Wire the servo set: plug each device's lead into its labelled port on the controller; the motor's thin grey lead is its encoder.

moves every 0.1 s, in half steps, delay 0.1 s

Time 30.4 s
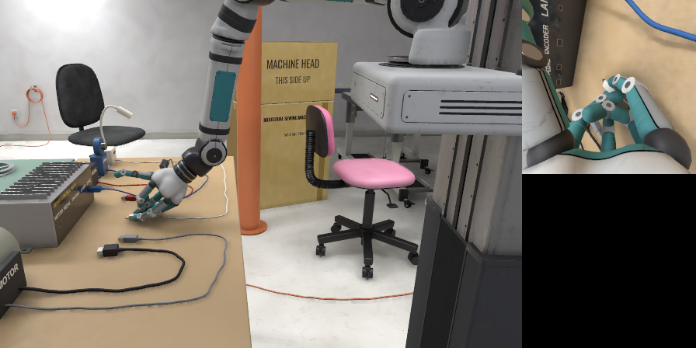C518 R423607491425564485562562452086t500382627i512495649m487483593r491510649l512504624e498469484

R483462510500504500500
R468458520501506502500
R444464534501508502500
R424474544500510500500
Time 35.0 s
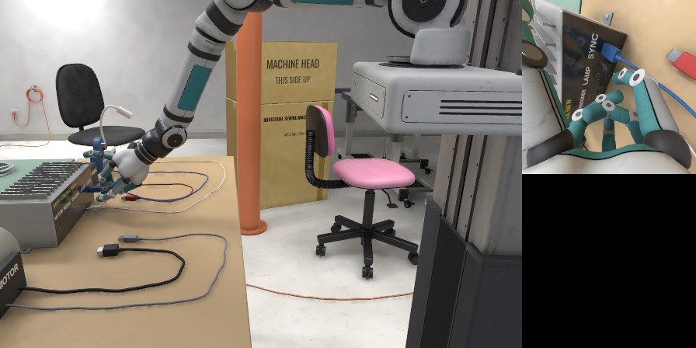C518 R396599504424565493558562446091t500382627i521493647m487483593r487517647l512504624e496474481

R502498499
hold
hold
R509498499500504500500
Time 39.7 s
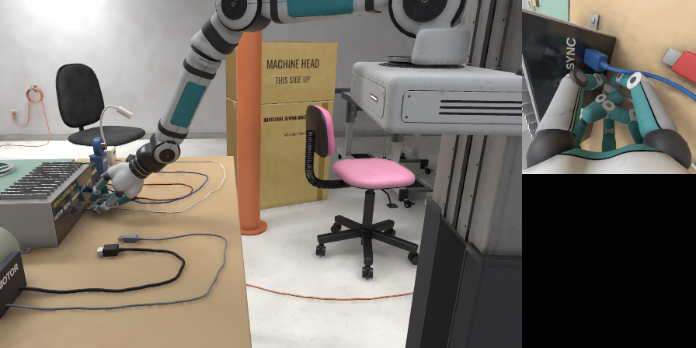C518 R392607505423564500552562441022t500480647i516495647m487483593r490513647l512504624e494484479

Ri492503498r505493498
Ri491503497r506493497
Ri490504496r507492496
Rt500502499
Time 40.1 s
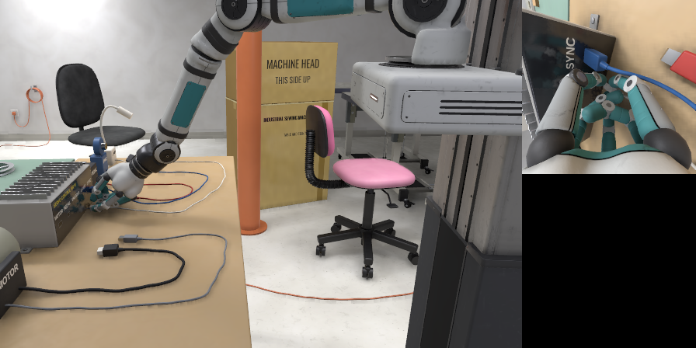C518 R392607505423564500552562441020t500480647i513495648m487483593r492510648l512504624e494484479

Rt500503498
Ri491505495
hold
R501496497
R505494492500498500500
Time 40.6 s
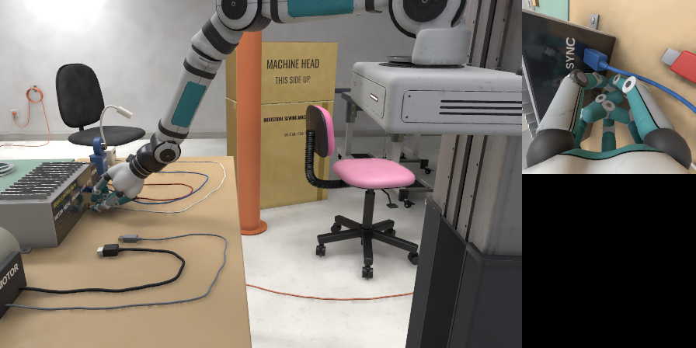C518 R392607505423564500552562441018t500483645i513495649m487483593r492510649l512504624e494483479

R512488485
R524476481500498500500
R533464482498498501500
R536462494498496501500
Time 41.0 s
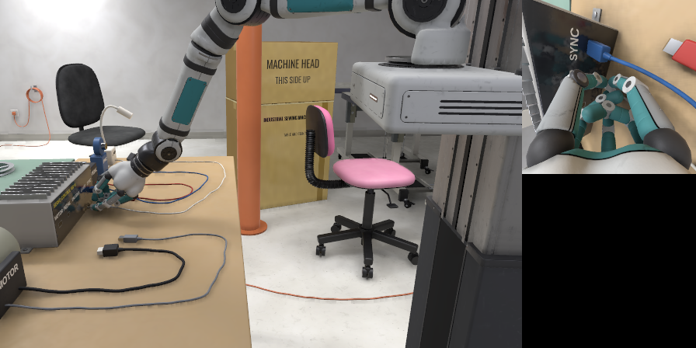C518 R395604501423564499553562442018t500483645i513495649m487483593r491509649l512504624e494476478

R534466510
R526476515500498500500
R519488512500498500500
R511496507
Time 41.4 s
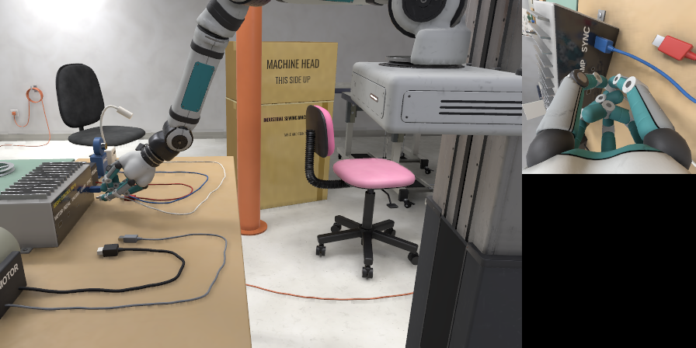C518 R401598503423564498554562443018t500483645i513495649m487483593r491509649l512504624e496470481

hold
hold
hold
Rt500488500
Rt500485503
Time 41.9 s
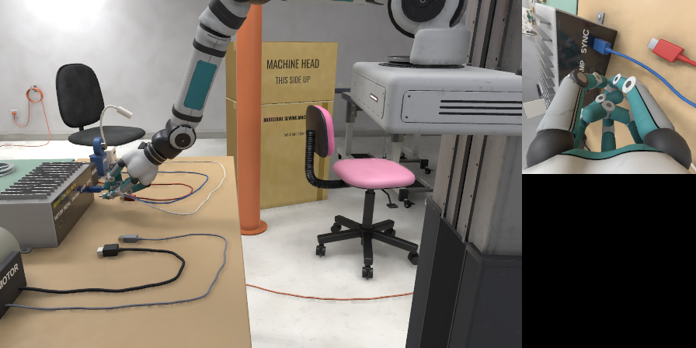C518 R402598504423564497554562443019t500481645i513495649m487483593r491509649l512504624e496470481

Rt500473507
Rt500473505
Rt500475502
Rt500475499
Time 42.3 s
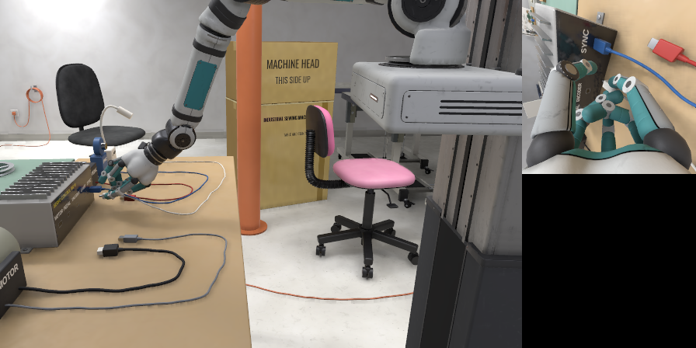C518 R402598504423564497554562443040t500450650i513495649m487483593r491509649l512504624e496470481

Rt500475497
Rt500475496
Rt500476494
Rt500476492
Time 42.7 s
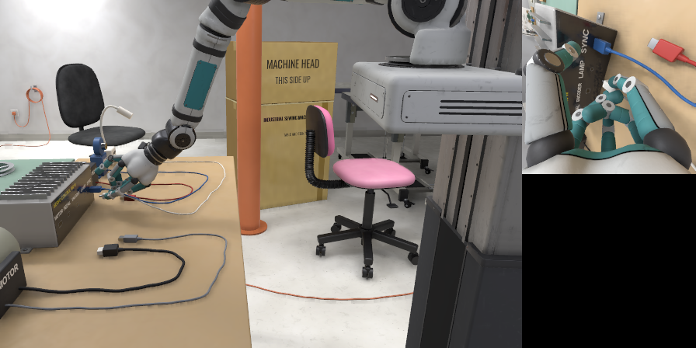C518 R402598504423564497554562443060t500420647i513495649m487483593r491509649l512504624e496470481

Rt500477490
hold
hold
R495498499502502499500
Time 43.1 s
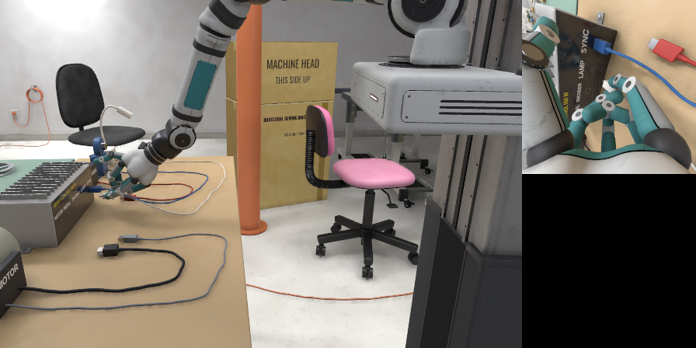C518 R402598504423564497554562443075t500398637i513495649m487483593r491509649l512504624e496470481

R485496498503504501500
R475496497504508500500
R473496498504510500500
R479496496504508500500
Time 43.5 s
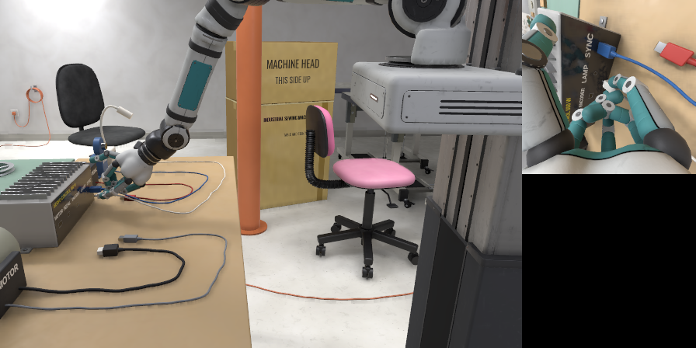C518 R397597503423564503551563442075t500398637i513495649m487483593r491509649l512504624e494471478

R487496498503504501500
hold
hold
hold
hold
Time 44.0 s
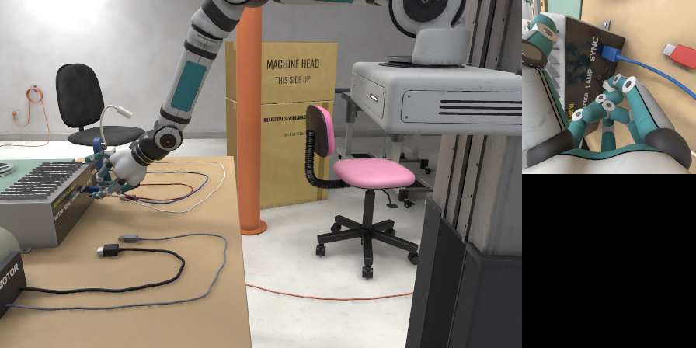C518 R395597503423564505550564442075t500398637i513495649m487483593r491509649l512504624e494471477

hold
Rt500510508
Rt500498501
Rt500491496
Rt500484490
Rt500486491
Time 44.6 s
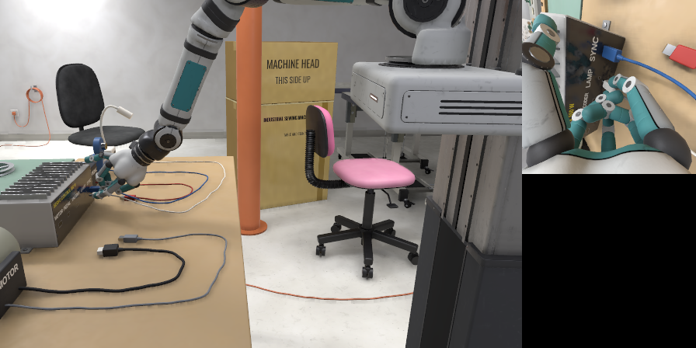C518 R395597503423564505550564442079t500391635i513495649m487483593r491509649l512504624e494471477

Rt500491493
Rt500493495
Rt500494495
hold
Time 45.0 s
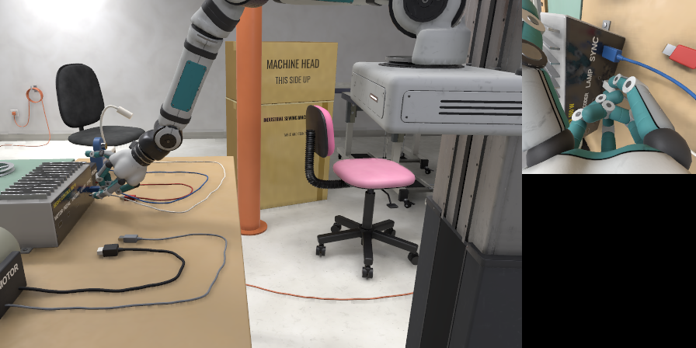C518 R395597503423564505550564442086t500381628i513495649m487483593r491509649l512504624e494471477

hold
R493500500
R486500499500498500500
R486500499
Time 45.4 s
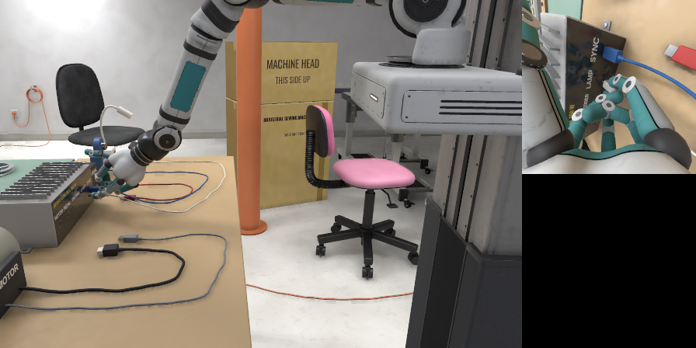C518 R393597503423564504550564442087t500379626i513495649m487483593r491509649l512504624e494473477

R492498498
R495498499
R496498498
R497498499
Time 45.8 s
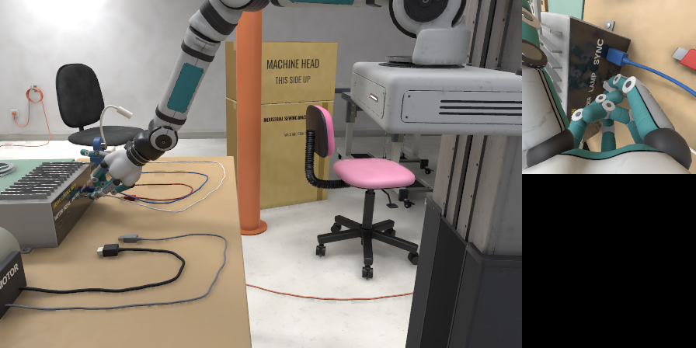C518 R392598503424564504551564442087t500379626i513495649m487483593r491509649l512504624e493474477

R496498500
R496498500
R495496499
R495496499501500502500
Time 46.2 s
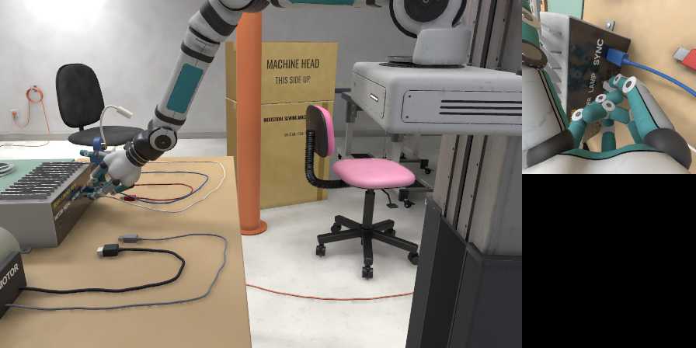C518 R391598503424564504551564442087t500379626i513496649m487483593r491510649l512504624e493474477

R493496500
hold
R493496500
hold
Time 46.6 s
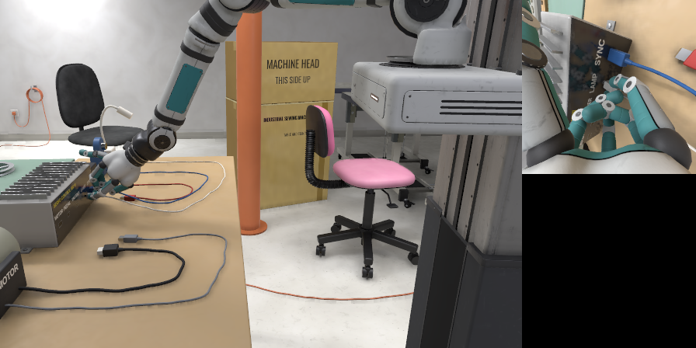C518 R391598503423564504551564442087t500379626i513496649m487483593r492510649l512504624e493474476

hold
hold
R497494499500502500500
R496494498501506497500
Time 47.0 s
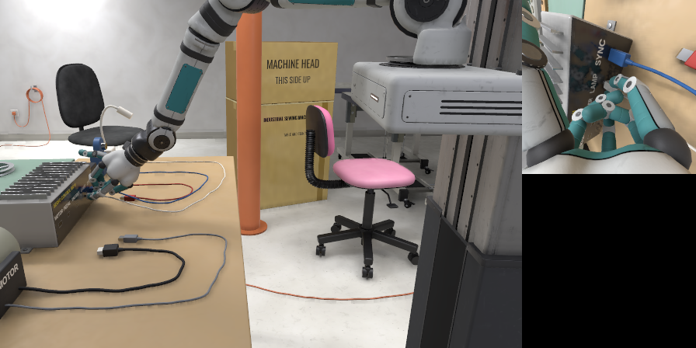C518 R391597503424564504551564442087t500379626i513496649m487483593r492510649l512504624e493474476

R496492498501508495500
R496492498500508496500
R496494498501506497500
R496496498502506499500
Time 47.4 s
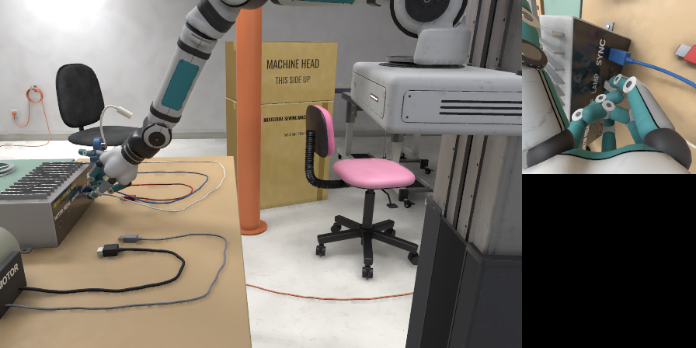C518 R391597503426567508550562440087t500379626i513496649m487483593r492510649l512504624e492472474

R495496499500502500500
R496496500500498500500
R495496503500496500500
R495496503501494502500
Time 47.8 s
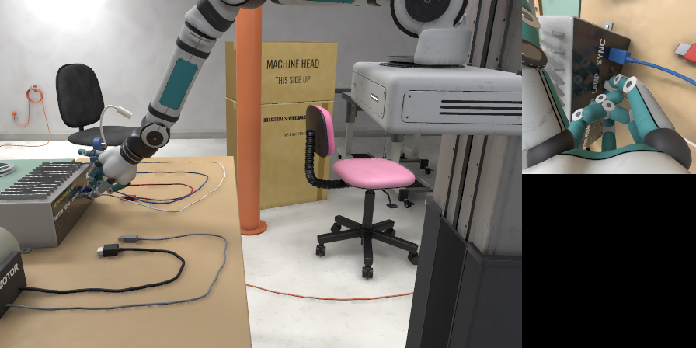C518 R390597503427568508551562440087t500379626i513496649m487483593r493510649l512504624e492472474

R496496500501498502500
R495498499501502502500t500496496
hold
R495496499498502501500
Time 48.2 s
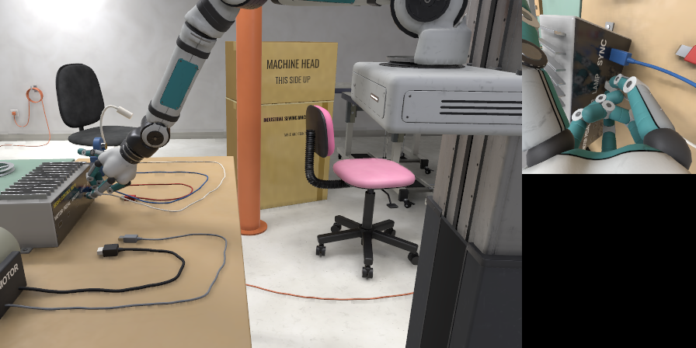C518 R390597503427568508551562440089t500377624i514496649m487483593r493511648l512504624e492472474

R496496500
hold
R496498500501500502500
hold
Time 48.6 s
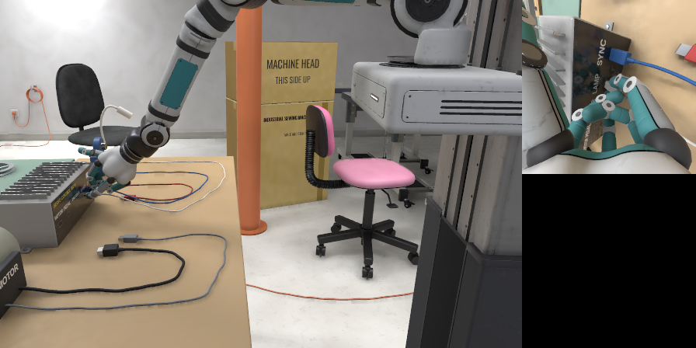C518 R390597503427568508550562440089t500376623i514496649m487483593r493511648l512504624e492472474

hold
Rt500502503i505498501r496505501
Rt500499500i506498501
hold
R502498499t500500499i506498500r496505500
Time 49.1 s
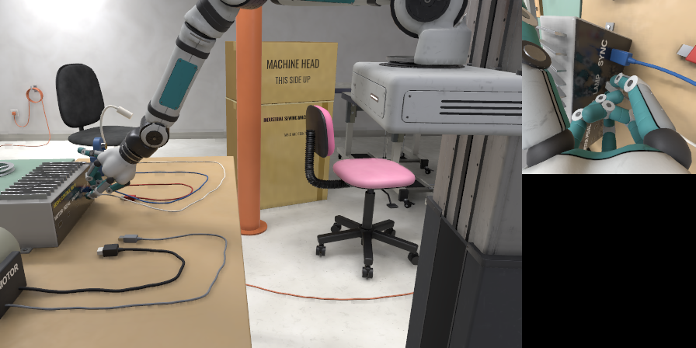C518 R389597503427567509550562440092t500376624i517495649m487483593r490514649l512504624e492473474

Rt500501501r496505500
Rt500501500
Rt500497498i501499499r499502499
Ri500500498r500500498
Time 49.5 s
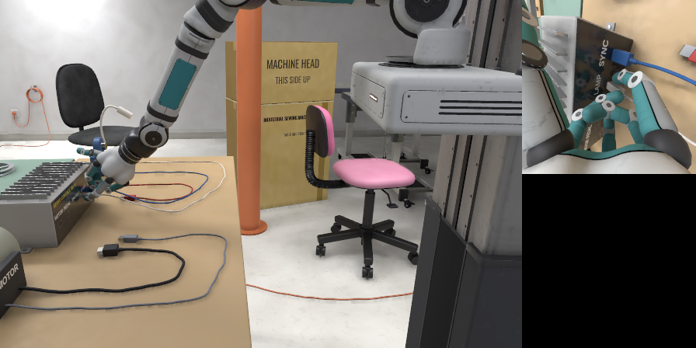C518 R389597502427567509550562440095t500378625i522493649m487483593r487519649l512504624e492473474

hold
Rt500500501
Rt500501501i500500499
hold
R505498501500498500500t500501501
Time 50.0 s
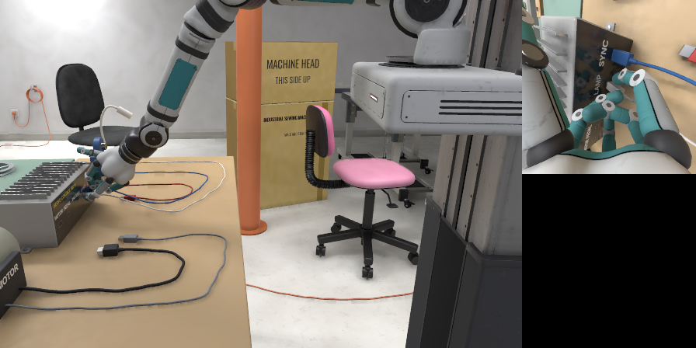C518 R389597503427567509550562440096t500376624i521493647m487483593r487518647l512504624e492473474

R519498505499492503500t500500499
R532500506496484505500
R533506508494478506500t500499499
R527512507494478506500t500496496
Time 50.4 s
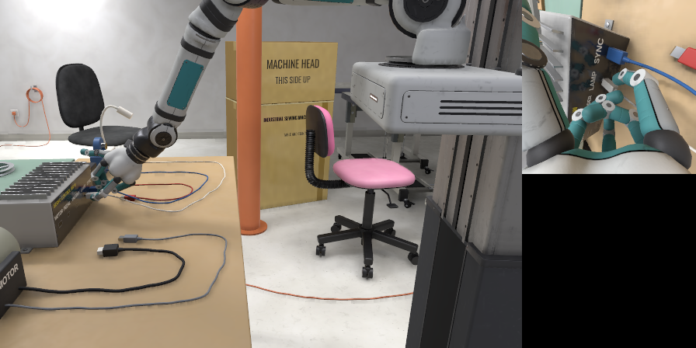C518 R394597503424565500554562444093t500379626i521493646m487483593r487518647l512504624e494472478

R516510504495486503500
hold
hold
hold
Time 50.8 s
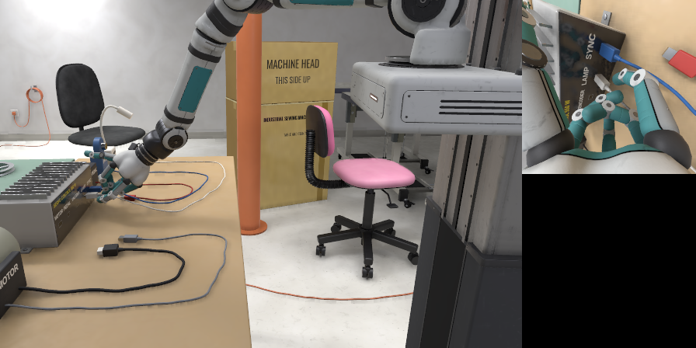C518 R396599504424564493557562446096t500376623i521493646m487483593r487518647l512504624e495474481

hold
Ri494502500r504494500
hold
Ri494502500
Ri494502500r504495500
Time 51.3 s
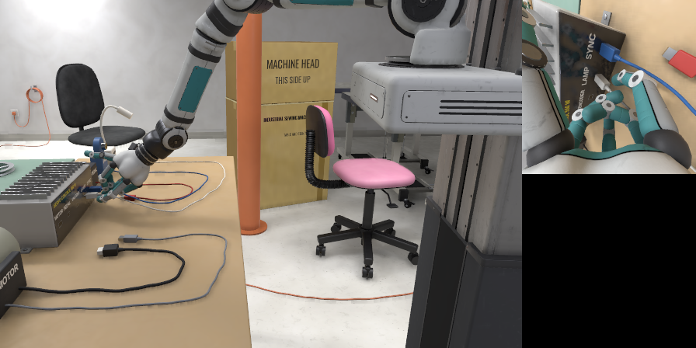C518 R396599504424564494557562446092t500376623i517495647m487483593r490514647l512504624e495474481

Ri494502500r504495500
Ri494501500
Rr502497499
hold
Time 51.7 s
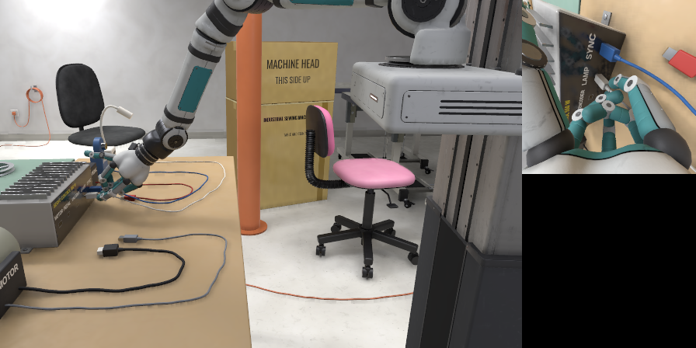C518 R396599504424564494557562446089t500376623i511496647m487483593r493510648l512504624e495474481

hold
R499496498
R496494498i500501500r501498499
R491490496i501501500
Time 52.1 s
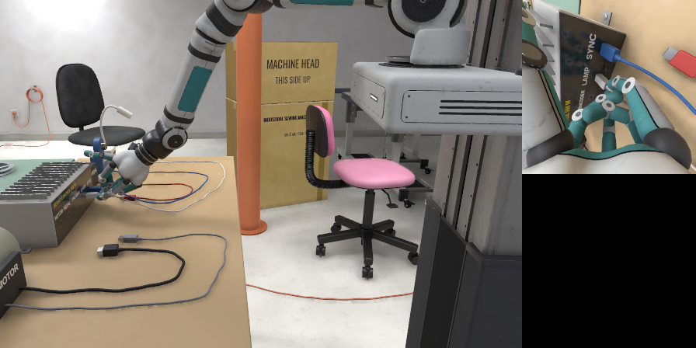C518 R396598504424565494557562446088t500376623i510496647m487483593r494509647l512504624e495474481

R487488498r500498499
R485486498
R480488498i499498500r498498500
R477490497r498498500
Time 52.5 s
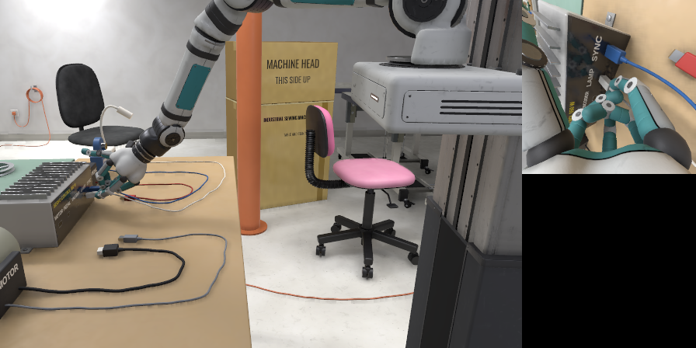C518 R394597504424565494557561446089t500376623i513500647m487483593r497512647l512504624e495474480

R475492497
R476494496i497497500r497495500
R479496496500498504500
hold
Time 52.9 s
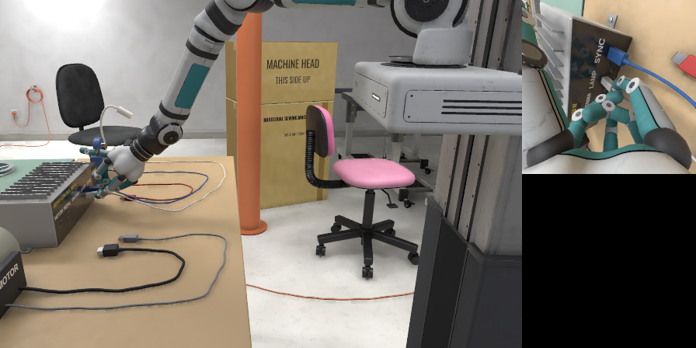C518 R393596504425565494558561446091t500375623i515502648m487483593r499514647l512504624e495474480

hold
R481494495
R484494496
R498498497
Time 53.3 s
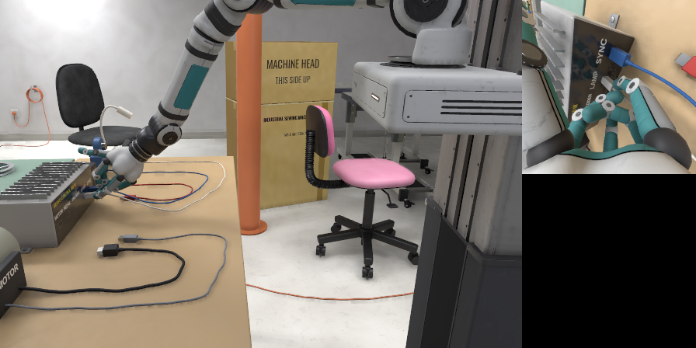C518 R392597503424565493558561446091t500375623i516503648m487483593r499514647l512504624e495475480

R509502499
R519506500
R526506500i497499499r500497499
R522504501i498499500r500498500
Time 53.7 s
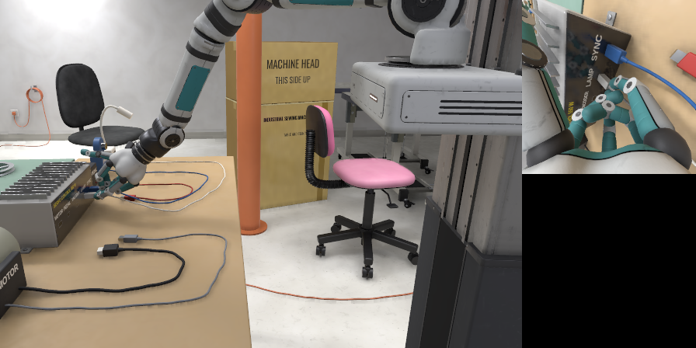C518 R395598503424564493557562446088t500375623i512498648m487483593r494508647l512504624e495474481

Ri499500500r500499500
hold
hold
Rt500502502i506497501r496505501
Rt500499500
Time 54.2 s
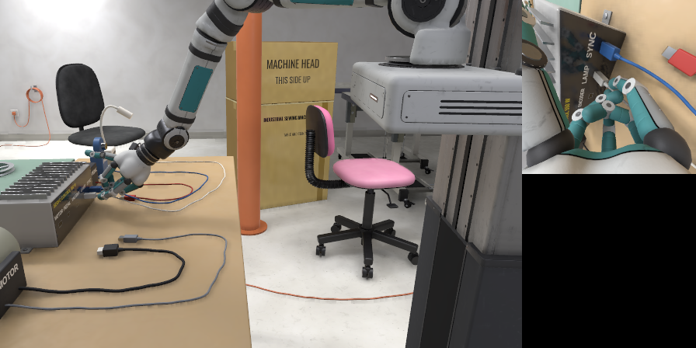C518 R397598504423564493557562446088t500375623i511497648m487483593r494508647l512504624e496474481

Rr496505501
Rt500499499i506498500r496505500
Ri506498500r496505500
Ri506498500r496506500
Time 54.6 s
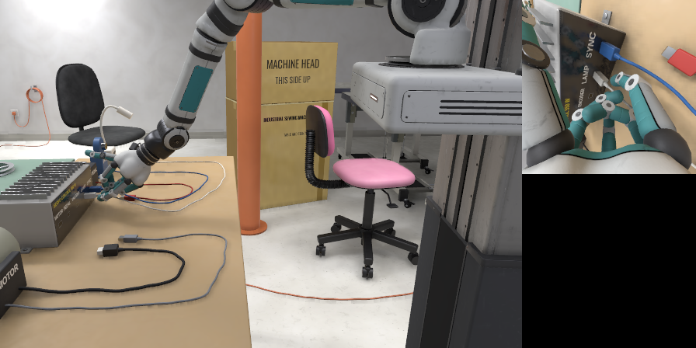C518 R397598504423564493557562446092t500375623i518495649m487483593r490513648l512504624e496474481

Ri504498499r497504499
Ri501499498r499502499
hold
hold
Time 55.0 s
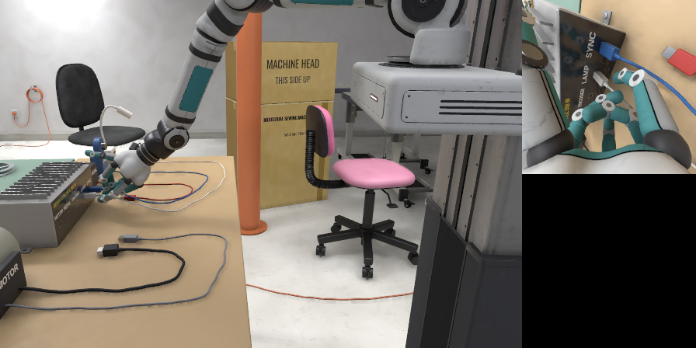C518 R397598504423564493557562446096t500375623i521493647m487483593r487518647l512504624e496474481

R507484500
R514470496500502500500
R525460487
R539458472500502500500
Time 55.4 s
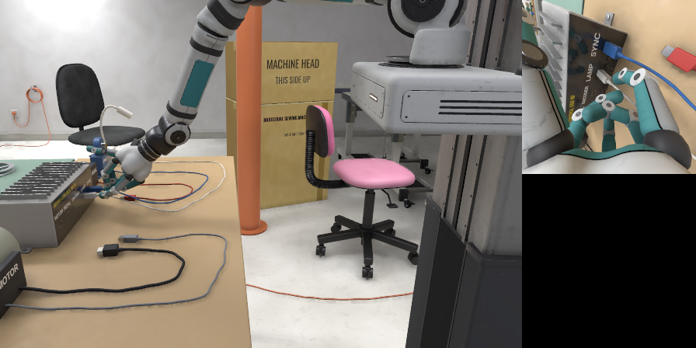C518 R399594503423564494556562445096t500375623i521493647m487483593r487518647l512504624e496468481

R553468453500502500500
R564484435500504500500
R567496426
R568500423500502500500
